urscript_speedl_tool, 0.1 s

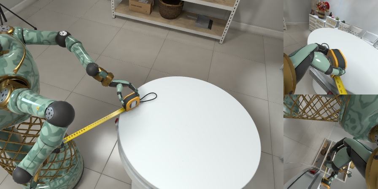R -248 727 386, 66 56 51, -61 0 79, 6, tips 15 26 91, 15 52 92, 6 37 52. L -7 696 572, 43 50 -75, -81 -14 -56, 63, tips 23 -1 104, 18 -76 106, 4 -78 106. Camera 847, 4 75 66, 100 -6 0

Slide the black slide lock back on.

speedl(in_tool([0.000, 0.000, 0.000, 0.00, 0.00, 0.00]), a=5) # right
rq_move(255) # right
set_thumb([0.000, 0.000, 0.000]) # right
set_index([0.000, 0.000, 0.000]) # right
set_middle([0.000, 0.000, 0.000]) # right
speedl(in_tool([0.003, 0.004, 0.001, 0.03, 0.03, 0.02]), a=5) # left
rq_move(102) # left
set_thumb([0.000, 0.000, 0.000]) # left
set_index([0.000, 0.000, 0.000]) # left
set_middle([0.000, 0.000, 0.000]) # left
